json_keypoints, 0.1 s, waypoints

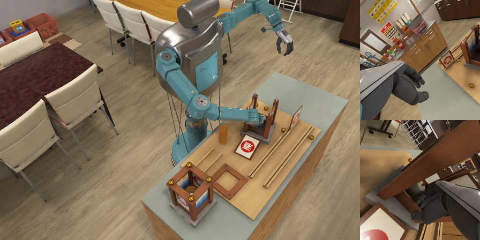R 524 -15 885, 19 2 -98, -11 99 0, 18, tips 15 30 124, 21 63 126, 4 63 125. L 400 360 1154, 0 0 -100, -100 0 0, 20, tips 15 -29 124, 21 -64 125, 4 -64 125. Base. Camera 978 -998 2101, -52 45 -73, 72 69 -10
{"right": {"points": [501.0, -17.4, 1003.0, 526.0, -33.5, 885.2, 521.8, 4.3, 885.3], "thumb": [15.2, 30.2, 124.2], "index": [21.3, 63.2, 125.6], "middle": [4.3, 63.3, 125.4]}, "left": {"points": [399.3, 360.3, 1274.1, 379.7, 359.8, 1154.1, 420.0, 359.8, 1154.2], "thumb": [14.7, -29.0, 124.0], "index": [20.7, -64.1, 125.2], "middle": [4.1, -64.5, 125.4]}, "base": [0.0, 0.0, 0.000]}

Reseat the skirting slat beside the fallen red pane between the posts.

{"right": {"points": [501.1, -17.4, 1003.2, 525.6, -30.5, 885.4, 522.5, 0.9, 885.5], "thumb": [15.2, 34.2, 124.2], "index": [21.3, 58.3, 125.6], "middle": [4.3, 59.4, 125.4]}, "left": {"points": [399.4, 360.4, 1274.1, 379.9, 359.8, 1154.0, 419.8, 359.9, 1154.2], "thumb": [14.7, -28.9, 123.9], "index": [20.7, -63.2, 125.2], "middle": [4.2, -64.7, 125.4]}}
